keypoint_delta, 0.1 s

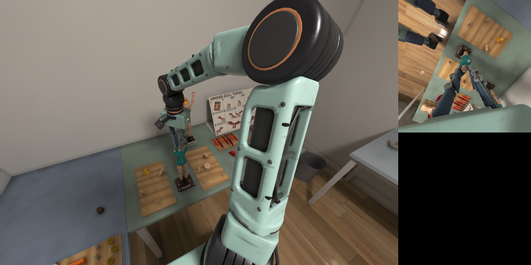R -86 465 468, 1 100 2, -94 0 35, 23. Base. Camera 766, 0 64 77, 100 0 0

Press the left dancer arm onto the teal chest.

R500495500
